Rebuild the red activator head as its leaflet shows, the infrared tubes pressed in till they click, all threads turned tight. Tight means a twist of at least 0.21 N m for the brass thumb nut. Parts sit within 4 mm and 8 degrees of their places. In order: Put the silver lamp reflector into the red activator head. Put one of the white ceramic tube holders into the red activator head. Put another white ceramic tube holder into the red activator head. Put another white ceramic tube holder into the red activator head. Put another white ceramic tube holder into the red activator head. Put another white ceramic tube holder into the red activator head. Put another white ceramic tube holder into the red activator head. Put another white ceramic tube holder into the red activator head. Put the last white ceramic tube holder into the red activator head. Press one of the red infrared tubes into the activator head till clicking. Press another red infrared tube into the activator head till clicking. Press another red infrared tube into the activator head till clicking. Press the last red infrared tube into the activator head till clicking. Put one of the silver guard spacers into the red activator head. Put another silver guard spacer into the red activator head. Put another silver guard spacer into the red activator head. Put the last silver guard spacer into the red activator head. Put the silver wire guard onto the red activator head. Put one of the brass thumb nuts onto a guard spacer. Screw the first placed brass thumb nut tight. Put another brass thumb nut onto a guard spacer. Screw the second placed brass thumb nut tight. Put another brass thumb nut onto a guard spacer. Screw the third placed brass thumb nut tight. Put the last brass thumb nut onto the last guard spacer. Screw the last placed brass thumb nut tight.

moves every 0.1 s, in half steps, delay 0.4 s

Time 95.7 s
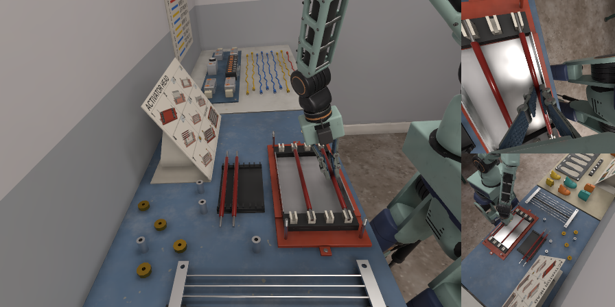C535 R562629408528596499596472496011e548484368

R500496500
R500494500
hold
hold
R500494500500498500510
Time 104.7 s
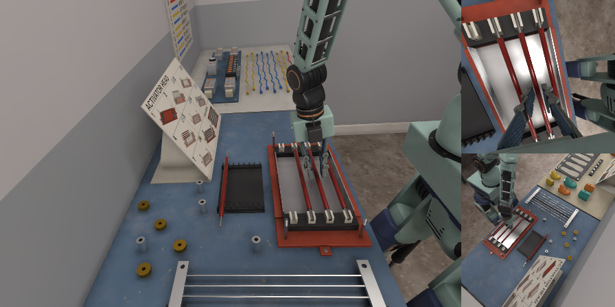C535 R552628408517599499598483496021e552482369

R428472502500500504500
R411488503500500506500
R400498503499500508500
R395502504499500508500e469528490
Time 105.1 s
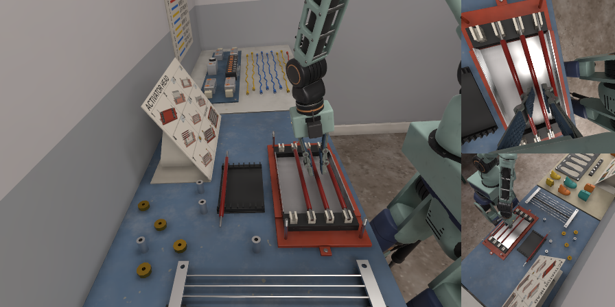C535 R551624408517599499599483496021e554479367

R396504502501500509500
R396504502501500509500
R397504505501500509500
R397504505500500511500
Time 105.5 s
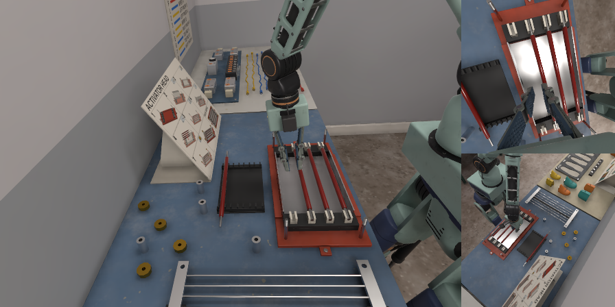C535 R530620409512599499599488496021e550483363

R400506502500500511500
R407506502501500509500
R426510503502500507500
R452516502500500506500
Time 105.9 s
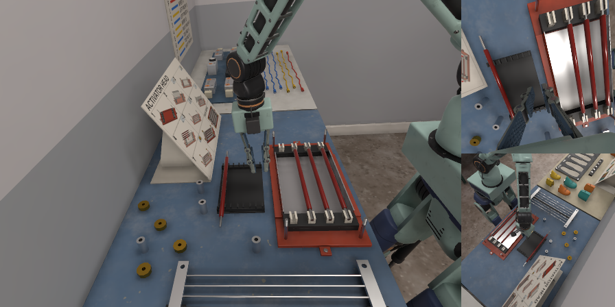C535 R507621410507600500600493496021e543491363

R476514501
hold
hold
hold
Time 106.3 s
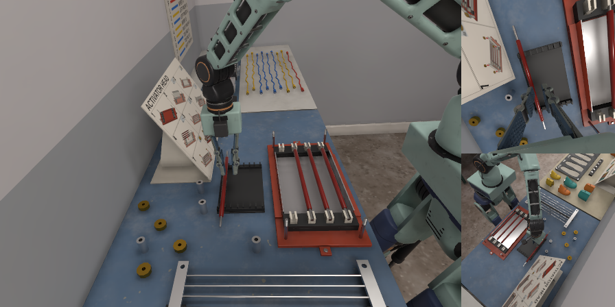C535 R490622410502600500600498496021e538497364

hold
R500510500
R499520502
R500532504
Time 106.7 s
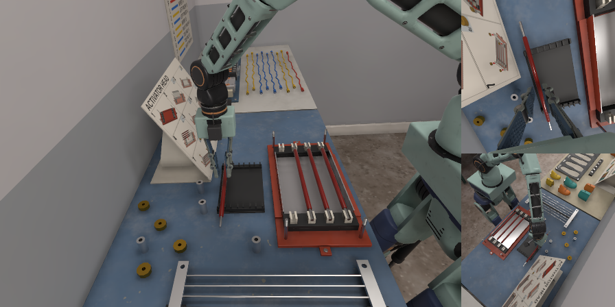C535 R487624410500600500600500496021e537499365

R501540503502500501500
R502536501
R500524500
R499512502
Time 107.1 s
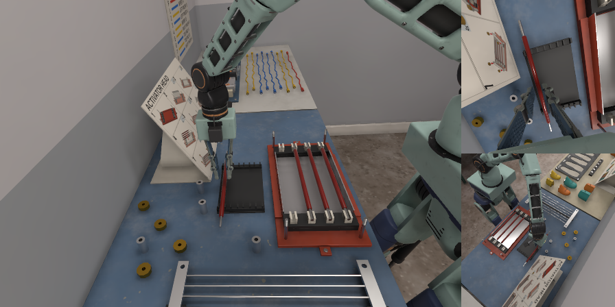C535 R487627411500600500600500496021e536501366

R500504500
hold
R501500498500500500479
hold
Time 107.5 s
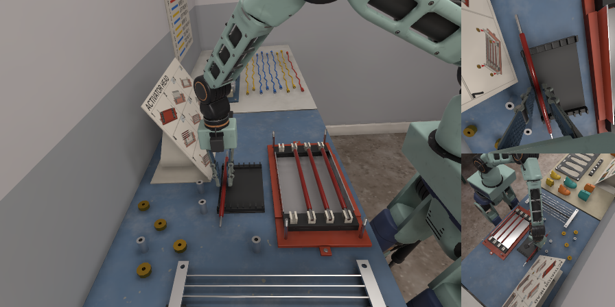C535 R487634411500600500600500496021e534504366

R500500500
hold
hold
hold
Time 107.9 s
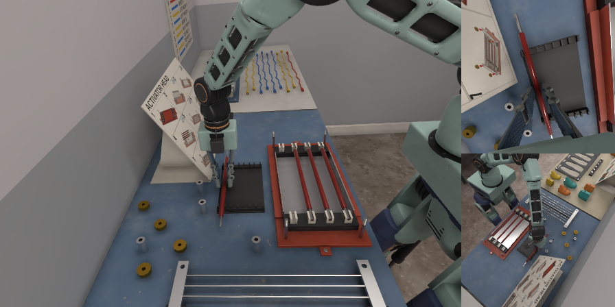C535 R487634411500600500600500496013e534504366

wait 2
R500482500
R506464500499500502500
R530450499500500506500
R559448497500500511500e550428494
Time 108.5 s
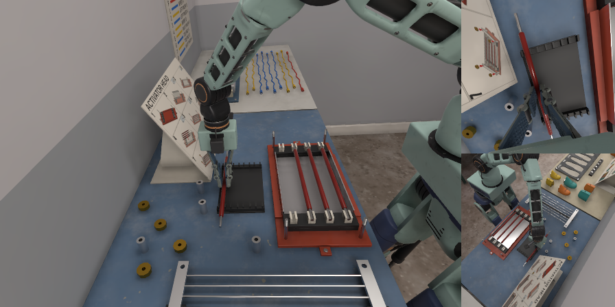C535 R487634411500600500600500496011e534504366

R586462495501500513500e562420507
R603484495500500515500e571422532
R607496497500500517500e577430556
R605498496498500516500e580438575
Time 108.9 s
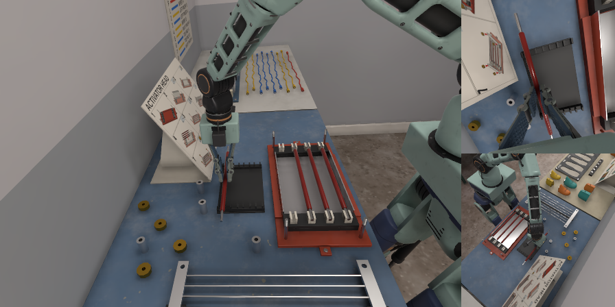C535 R491626411496600500600504496011e541493365

R590498495499500514500e573454576
R570500497498500510500e559470564
R559504497499500508500e555482562
R548508498499500508500e546492559
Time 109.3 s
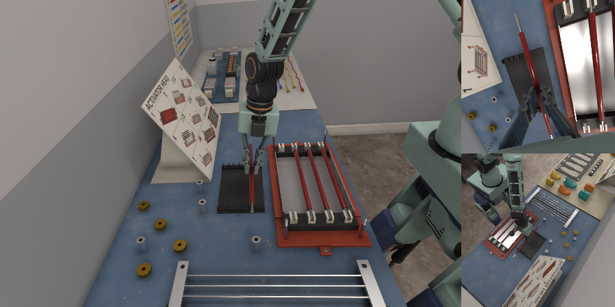C535 R513622410483599501598517497011e558477377

R540512496500498506500e521498534
R522510498e500502511
Re497502503
R502502501
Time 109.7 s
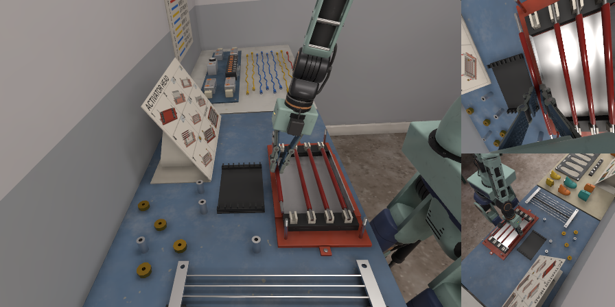C535 R527622409475597501597525496011e568472388

hold
R500500500
R500508500
R499516502502502501500
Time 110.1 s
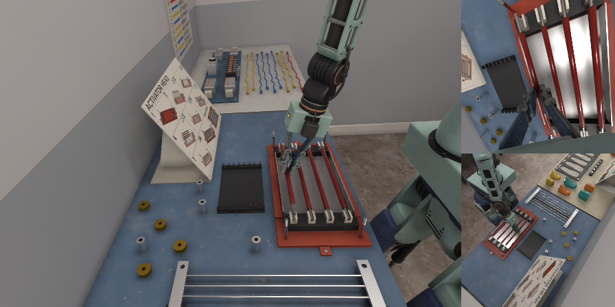C535 R533624409473596501596527497011e571472392

R499522502
R499522502
R499520502
R499516502
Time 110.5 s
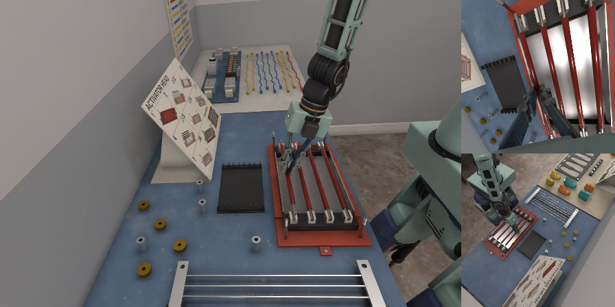C535 R533625409473596501596527497011e570473392

R500514500
R500520500
R500522500
hold
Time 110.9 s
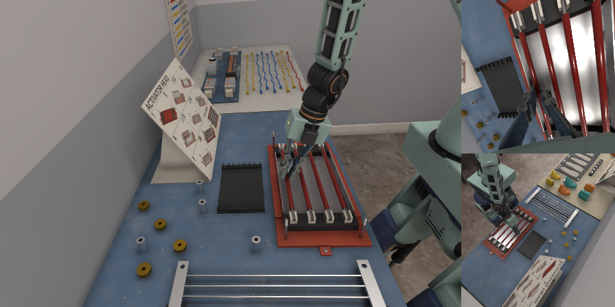C535 R533629409472596501596528496011e562477390

hold
R500508500e501504509
R500496500
R502494501
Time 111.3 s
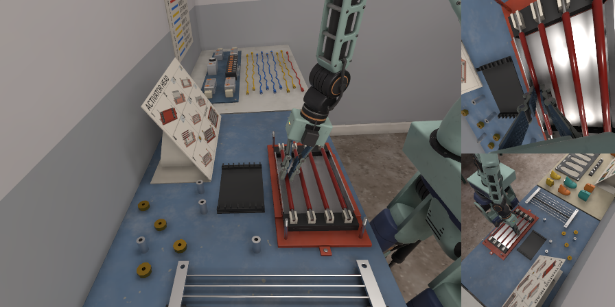C535 R533629409471596502596529496011e562477390

hold
hold
R502494501500500500510
hold
